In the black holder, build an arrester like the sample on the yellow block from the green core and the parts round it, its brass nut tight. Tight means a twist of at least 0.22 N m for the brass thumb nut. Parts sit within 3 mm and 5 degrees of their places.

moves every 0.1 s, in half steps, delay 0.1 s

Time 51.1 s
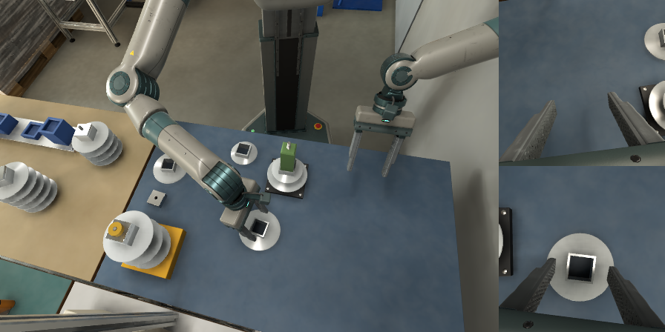C562 R484701307524597490460500408080e411621376 L561674335488587451403500524080e644577376

R500552503
R497550502
R498542501e517514500
R500526503
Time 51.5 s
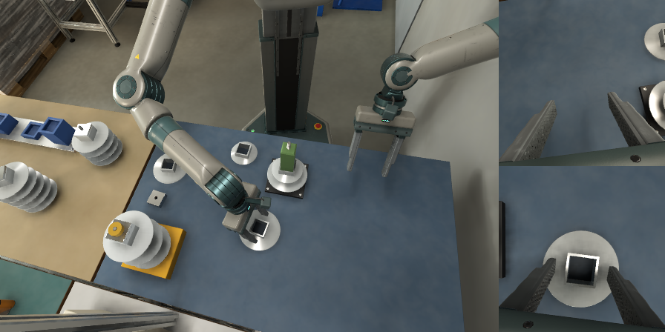C562 R484709307524597490461500408080e413625376 L561674335488587451403500524080e644577376

hold
hold
R500500503
hold
hold
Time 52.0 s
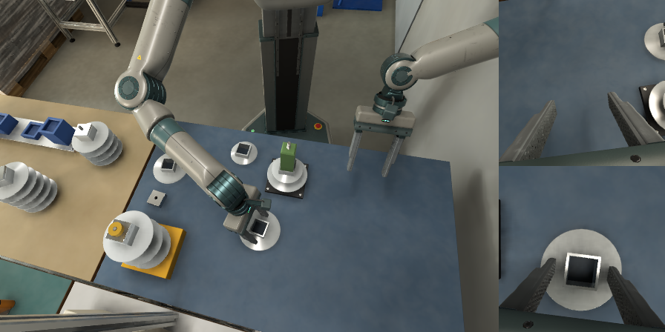C562 R484712307524597490461500408080e414625377 L561674335488587451403500524080e644577376

R498498501500500500460
R500498503500500500460
R500498503500500500460
R500498503500500500490
R500498503500500500490
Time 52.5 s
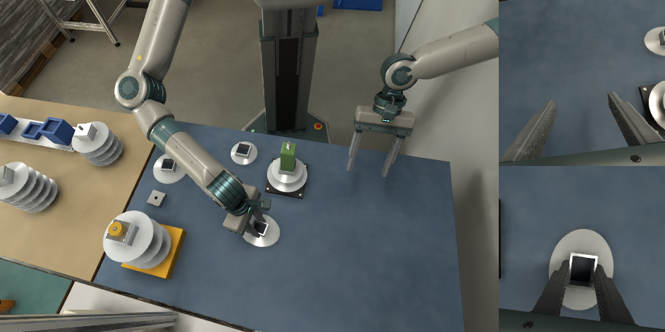C562 R484712307524597490461500408037e414625377 L561674335488587451403500524080e644577376

R500498503500500500490
R500498503500500500490
R500498503500500500490
R500486503
R500464503500498500500
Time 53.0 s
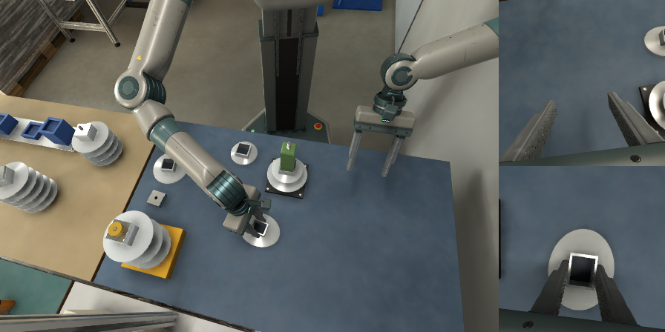C562 R484712307524597490461500408039e413625377 L561674335488587451403500524080e644577376

R501432502500496500500
R502398503500494500500
R506372511500494500500
R511356522500494500500
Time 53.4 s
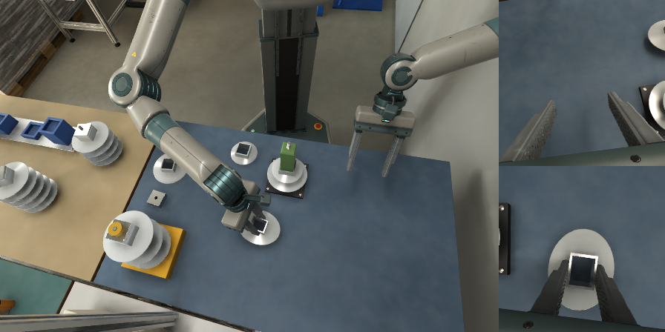C562 R484702308524597490462500407039e411622376 L561674334488587451403500524080e644577376

R520354537500494500500
R529356553500492500500e477438485
R535362568e479438485
R541366576502492499500
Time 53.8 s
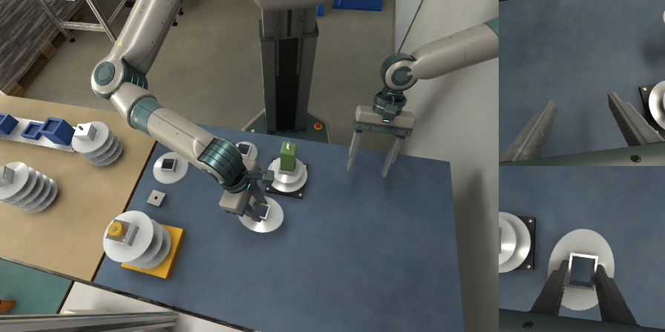C562 R487680313524597490465499406039e406613374 L561674335488587451403500524080e644577376

R543372582503492500500
R546374586503492500500
R549380593503492500500
R555392601502492499500
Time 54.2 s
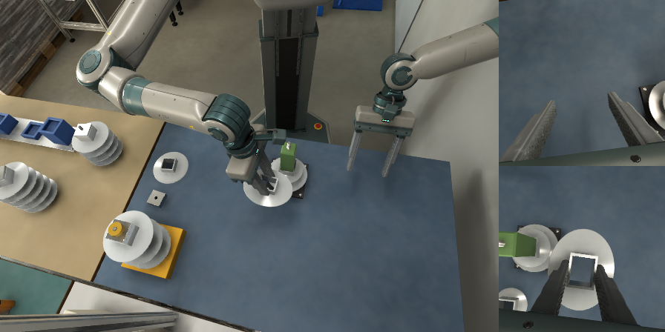C562 R494661325524597491469499405039e404605372 L561674335488587451403500524080e644577377

R560420612502492499500
R565454621502492499500
R563490615
R551522596503494500500
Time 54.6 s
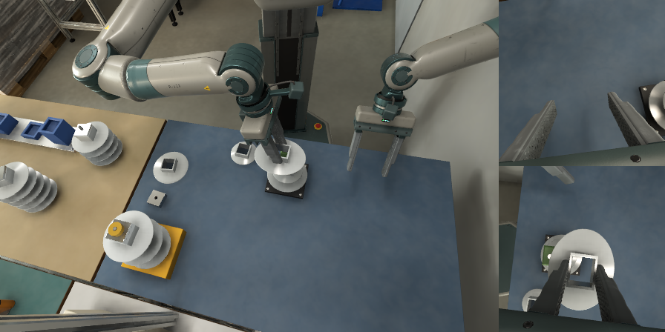C562 R503649341525597492472499404039e406600370 L561674335488587451403500524080e644577376

R535544568503494500500
R520554540
R508548521500496500500
hold
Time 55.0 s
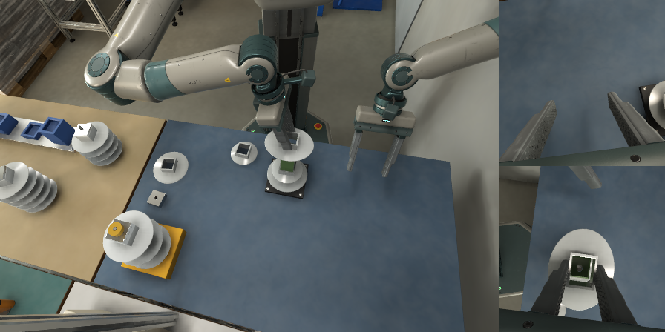C562 R509655351525597494475500403039e410604369 L561674335488587451403500524080e644577376

hold
R500502503499500498490
R501500502500500500490
R501498502500500500490
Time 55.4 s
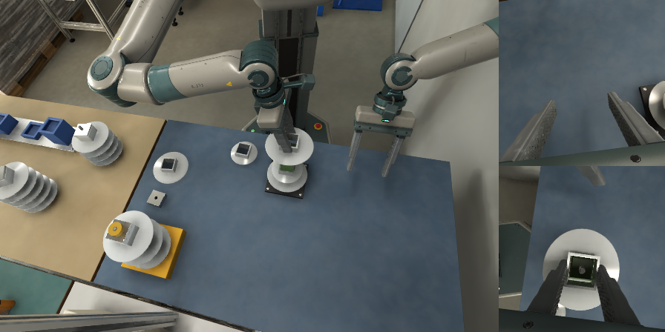C562 R509658352525597494476500403045e410606369 L561674335488587451403500524080e644577376

R500498503500500500490
R500498503500500500490
R500498503500500500490
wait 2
R498510501
R497524502
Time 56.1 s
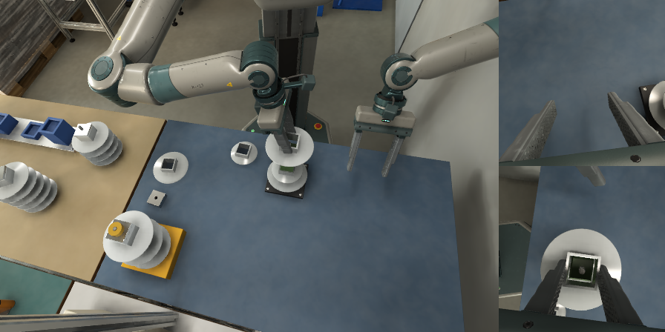C562 R509658352525597494476500403048e410607369 L561674335488587451403500524080e644577376

R497540502
R497552502
R497572502
R500592503
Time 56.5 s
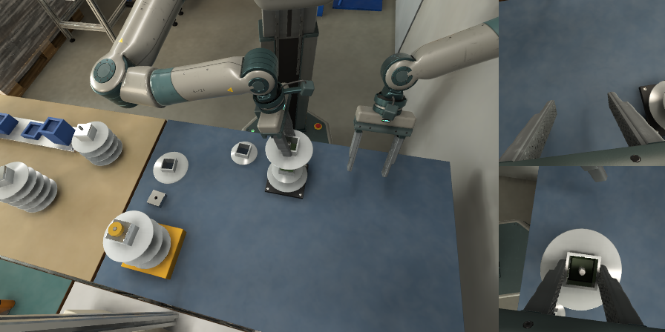C562 R509663352525597494476500403048e410609371 L561674335488587451403500524080e644577376

R500606503e499552523
R498608501
R498590501
R498568501
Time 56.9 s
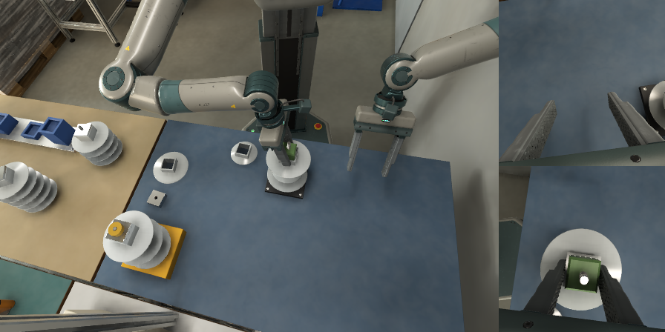C562 R509678352525597494476501403048e410617374 L561674335488587451403500524080e644577376

R500540503
hold
R500506503
hold
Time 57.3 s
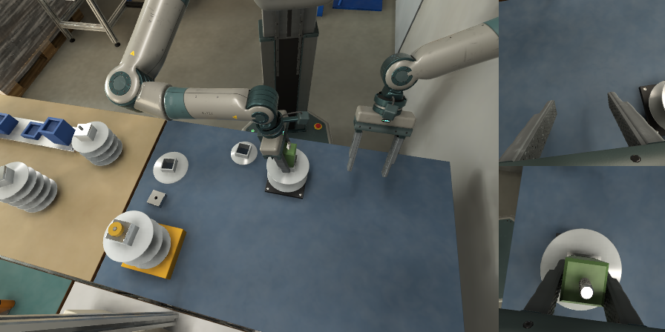C562 R509687352525597494476500403048e410621376 L561674335488587451403500524080e644577376

hold
R498498501500500500500
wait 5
R500498503
hold
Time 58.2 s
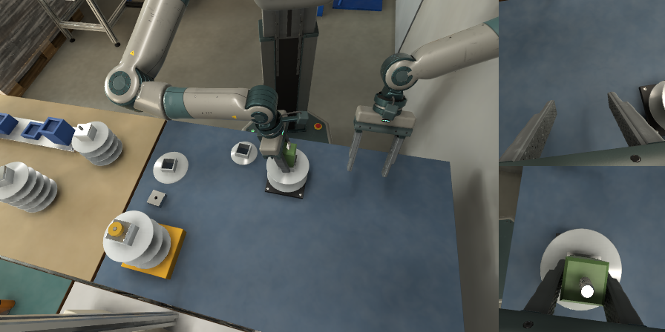C562 R509687352525597494476500403048e409621376 L561674335488587451403500524080e644577376

R500498503500500500532
hold
hold
hold
R497498502
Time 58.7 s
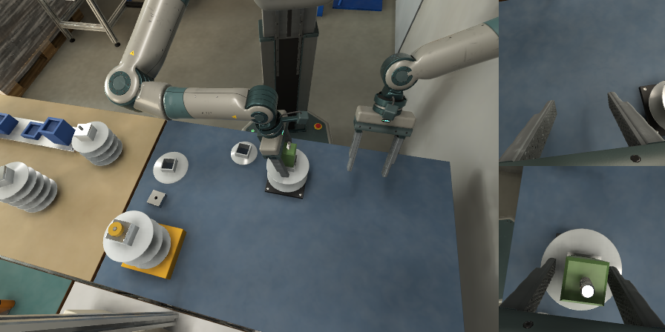C562 R509687352525597494476500403080e409621376 L561674335488587451403500524080e644577376

R480492507
R459486512
R432478523498502501500
R411474534
R394476548500504500500
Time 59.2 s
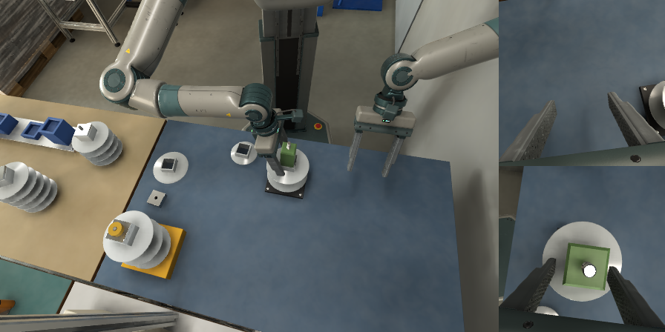C562 R504685353525597494476500403080e405620378 L561674334488587451403500524080e644577376

R387486563
R392502579502504499500
R398518590
R408536595500504500500
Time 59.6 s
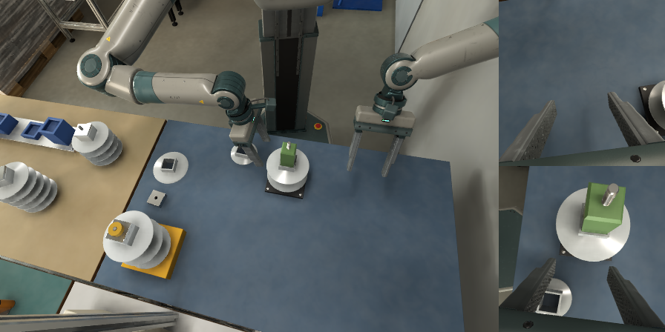C562 R488683361525597493474500404080e389616389 L561674335488587451403500524080e644577377

R418552590
R435570577501504502500
R451578558
R472572536
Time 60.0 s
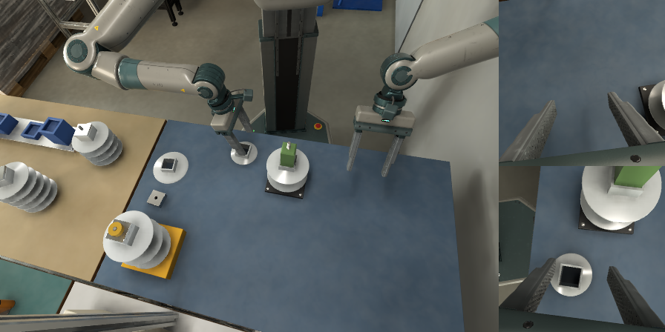C562 R475690375525597492472500404080e377616404 L561674335488586451403500524080e644577377

R484560519500502500500
R494538509
hold
hold
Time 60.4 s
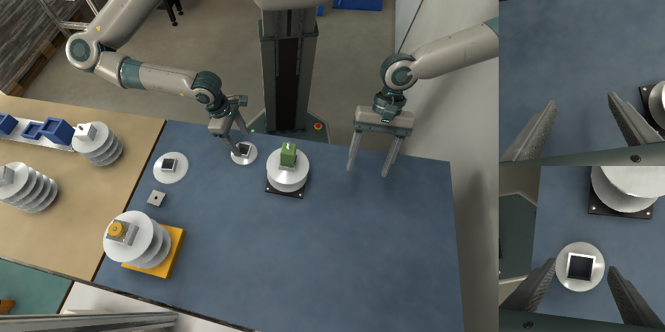C562 R471700379525597493471500404080e375619410 L561674334488587451403500524080e644577376

hold
R501498502
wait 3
R501498502
hold
hold
R503512500
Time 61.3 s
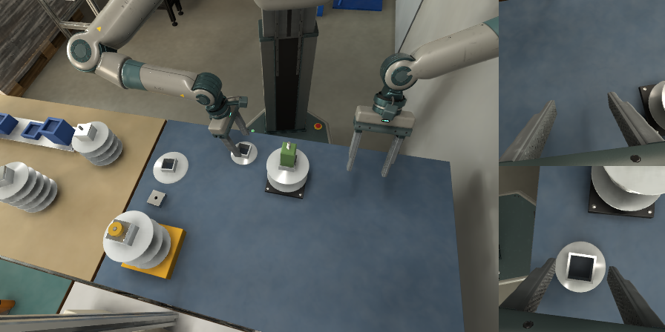C562 R471701379525597492471500404080e375620410 L561674335488587451403500524080e644577376

R503526500e508508494
R502544503
R501552502
R502550503
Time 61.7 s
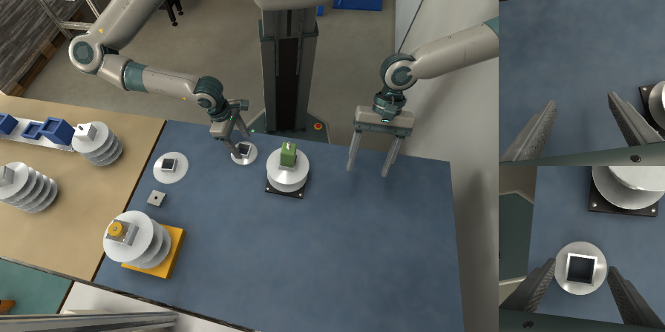C562 R471705379525597492471500404080e376621410 L561674335488587451403500524080e644577376

R501540502
R502526503
hold
R500504503
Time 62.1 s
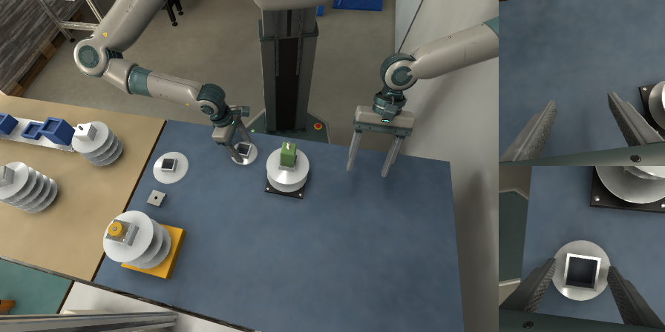C562 R471711379525597492471500404080e377624410 L561674335488587451403500524080e644577376

hold
hold
hold
R501498502500502500460
R501498502500502500460
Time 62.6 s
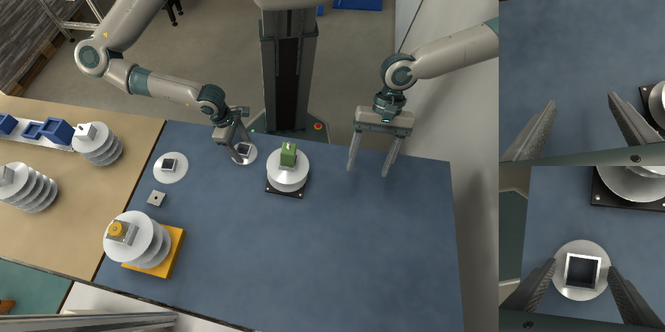C562 R471712379525597492471500404078e377624411 L561674335488587451403500524080e644577376

R501498502500500500460
R501500502500500500490
R500502500500500500490
R501500502500500500490
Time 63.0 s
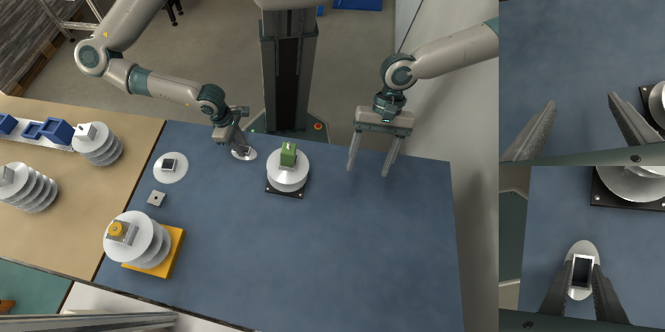C562 R471712379525597492470500405032e377624411 L561674335488587451403500524080e644577376

R501500502500500500490
R501500502500500500490
R501496502
R501478502
R503452500
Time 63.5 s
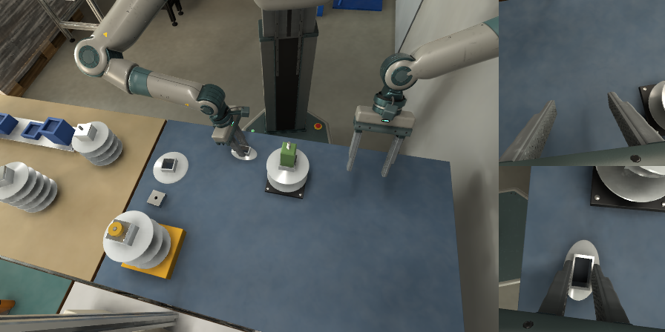C562 R471712379525597492470500405029e377624411 L561674335488587451403500524080e644577376

R509416496498498501500
R516388491
R524368485
R529360481501498502500
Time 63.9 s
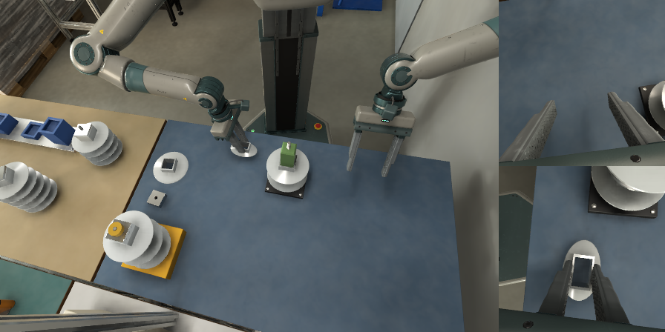C562 R472702378525597492470500404029e376621409 L561674335488587451403500524080e644577376

R535354477e516444434
R539354476503496500500
R544354472
R552360469500496500500
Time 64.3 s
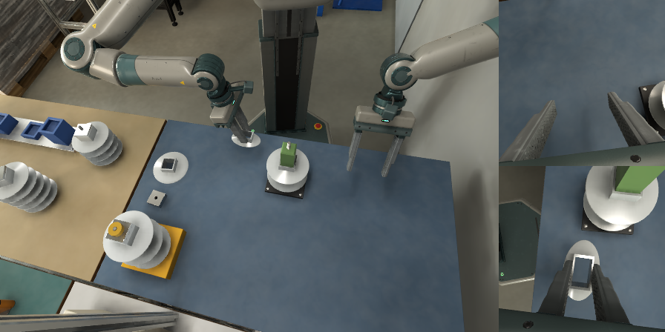C562 R477680375525597492471500404029e378613400 L561674335488587451403500524080e644577376

R562366462
R572376452500496500500
R586394442
R599412432
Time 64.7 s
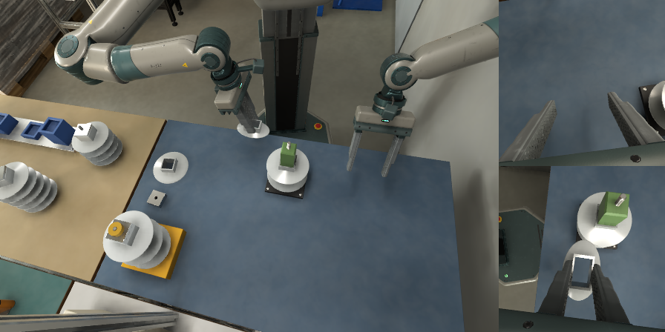C562 R485660369525597493473500404029e386605387 L561674335488587451403500524080e644577376

R605440427500498500500
R602466430
R586506442497498500500
R567536456497498500500
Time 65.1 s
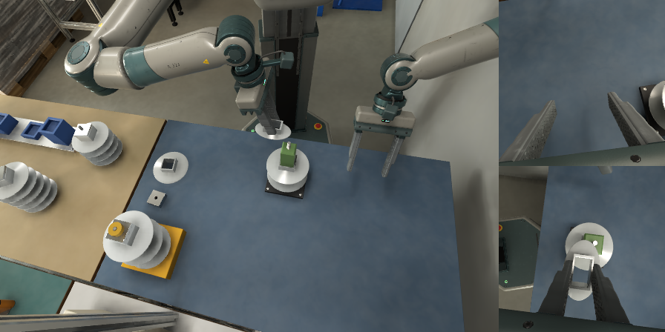C562 R500649358524597494474501403029e402600372 L561674334488587451403500524080e644577376

R543554474
R521556487499498498500e517530500
R506540495
R501522502
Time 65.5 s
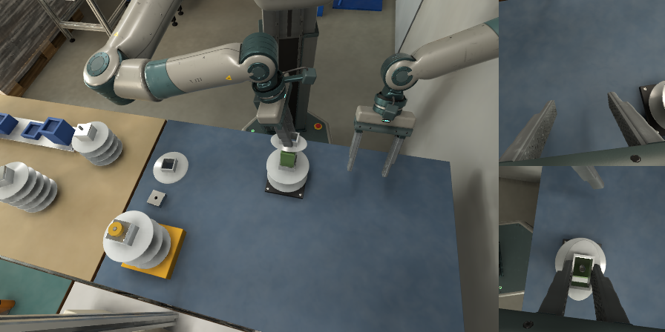C562 R509655352524597494475500403029e410604368 L561674335488587451403500524080e644577376

R498508501499500498490
R500502503500500500490
R500500503500500500490
R500498503500500500490
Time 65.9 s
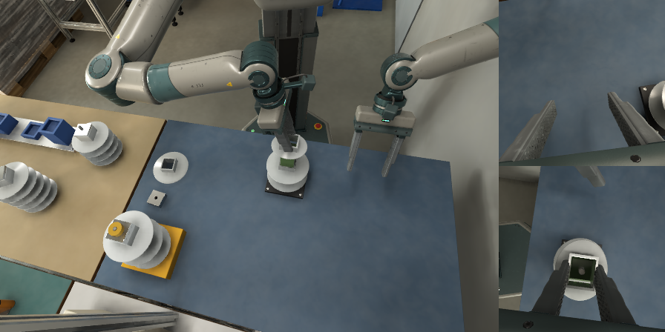C562 R509658352525597494476500403039e410605369 L561674335488587451403500524080e644577377

R500498503500500500490
R500498503500500500490
R500498503500500500490
R498498501500500500490
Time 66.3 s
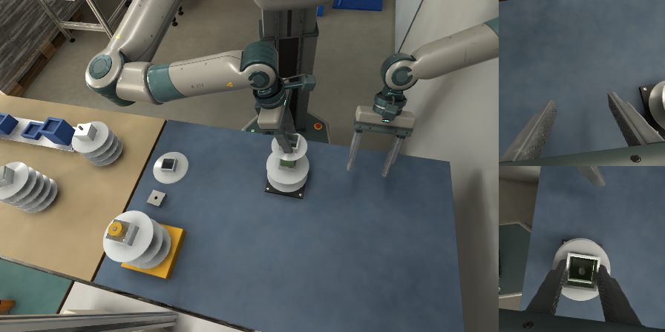C562 R509658352525597494476500403046e410605369 L561674335488587451403500524080e644577377

R498498501498500501490
R498498501498500501490
R500498503
hold
R500500503
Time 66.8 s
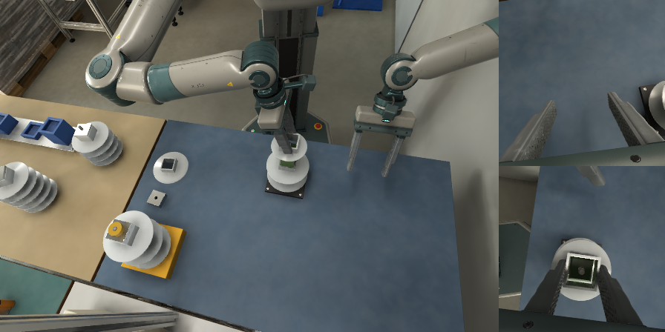C562 R509658351524597494476500403048e410605369 L561674335488587451403500524080e644577377

R500510503500500497500
R498524501
R497542502
R497558502
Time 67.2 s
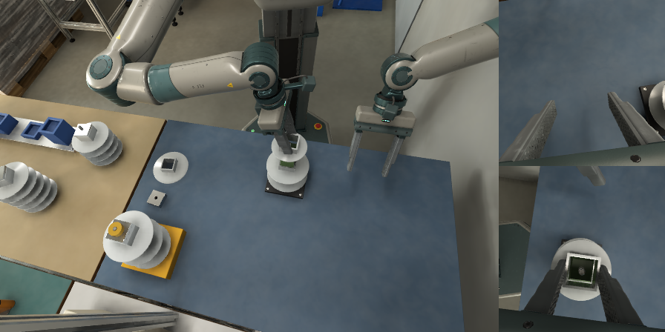C562 R509659352525597494476500403048e410606369 L561674335488587451403500524080e644577376

R498576501
R500588503
R500584503
R500568503
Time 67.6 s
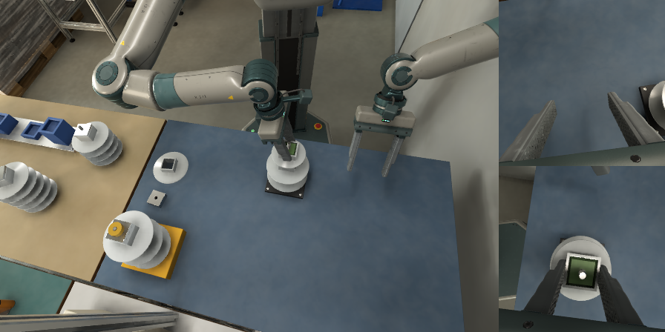C562 R509670351525597494476501403048e409612372 L561674335488587451403500524080e644577377

R500542503
hold
hold
R500502503
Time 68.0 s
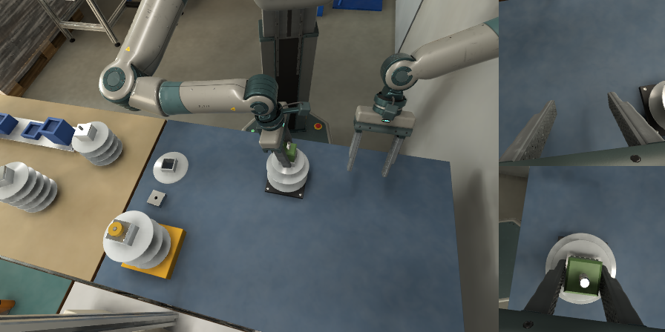C562 R509679352526596494476500403048e409617374 L561674335488587451403500524080e644577377

hold
hold
R498498501500500500500
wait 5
R500498503
hold
R500498503500500500532
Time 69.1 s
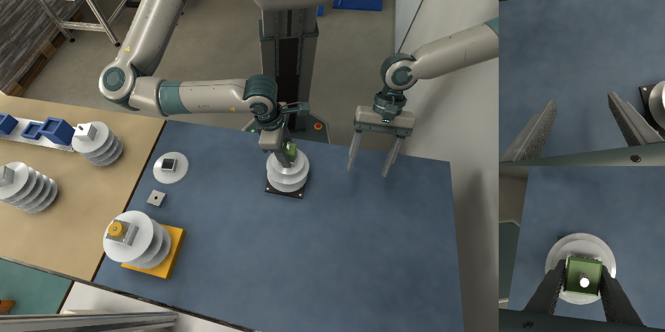C562 R509679351526596494476500403048e409617374 L561674335488587451403500524080e644577376

hold
hold
hold
R495498504
R478492507
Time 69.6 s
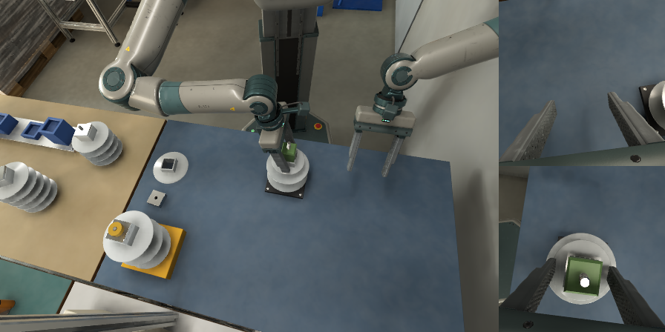C562 R509679352526596494476500403080e409617374 L561674335488587451403500524080e644577376

R455484513
R423476520
R396472524500498500500
R373480527501498504500
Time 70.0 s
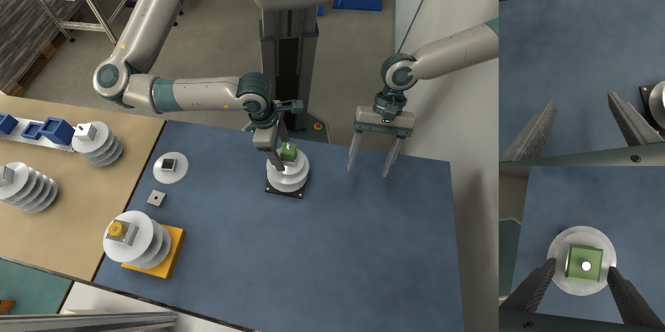C562 R504677353526596494476500403080e404615377 L561674334488587451403500524080e644577377

R360492529502496506500
R353512526503496510500
R352528525503494510500
R352538522502494513500
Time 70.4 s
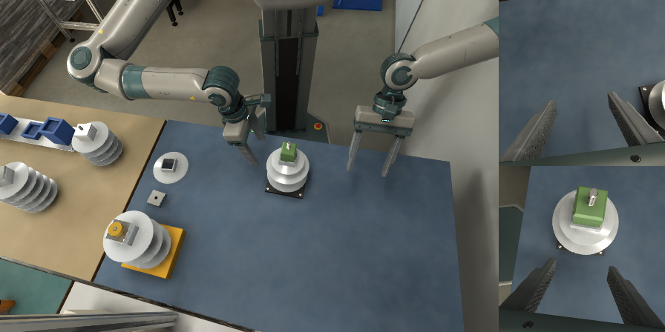C562 R484675357524597494477500403080e387610388 L561674335488586451403500524080e644577377

R354544521502494513500
R354546521502494513500
R354548521502494513500e435468580
R355546520502494513500
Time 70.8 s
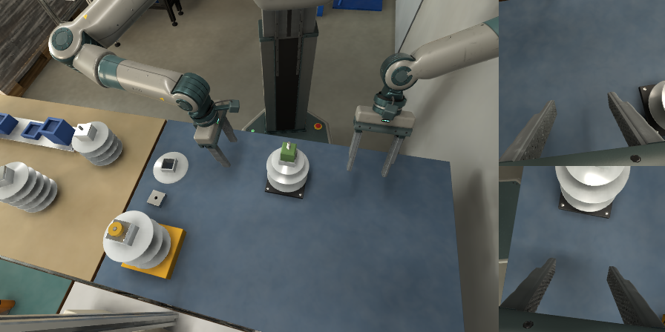C562 R461682360518598497481500402080e374607401 L561674335488587451403500524080e644577377

R355548520502494513500
R355548520502494513500
R354546521501494514500
R354546521501494514500
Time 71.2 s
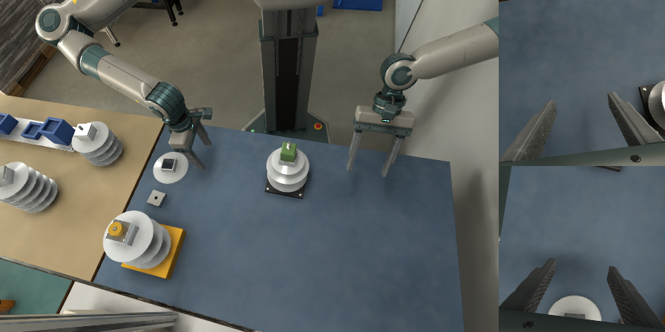C562 R439689363511599498484500401080e366602414 L561674335488587451403500524080e644577377

R357546521501494514500
R364542518501494512500
R377538519501496512500
R401530514502496509500
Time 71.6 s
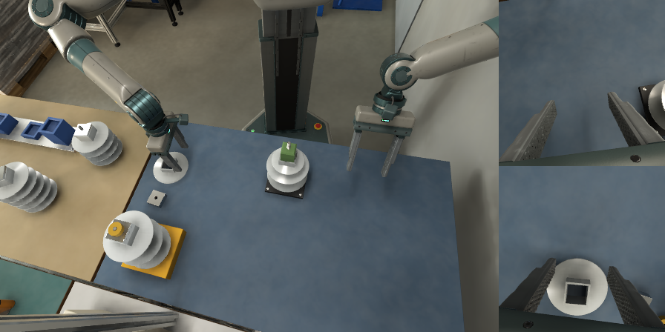C562 R417697366505600500487500401080e360598424 L561674335488587451403500524080e644577376

R425522513500498507500
R456514508
hold
R494500502
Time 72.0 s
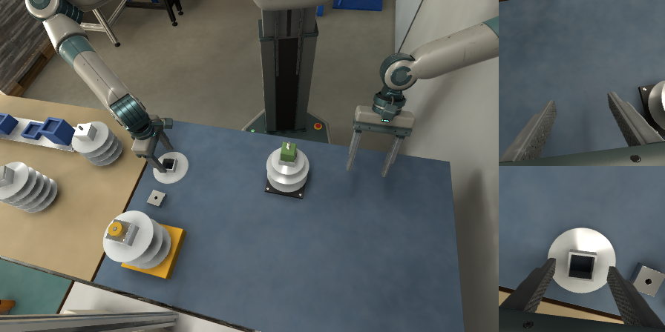C562 R403701368501600500489501401080e358596430 L561674335488587451403500524080e644577376

hold
hold
R501500502
R501512502
R502526503498498501500
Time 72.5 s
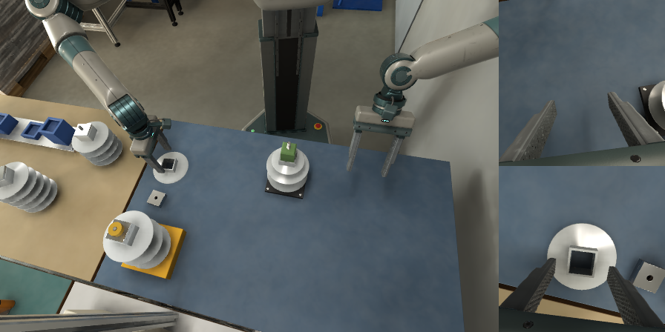C562 R402702368500600500489500401080e358596430 L561674335488587451403500524080e644577376

R502542503
R502552503
R501548502e512522479
R501540502
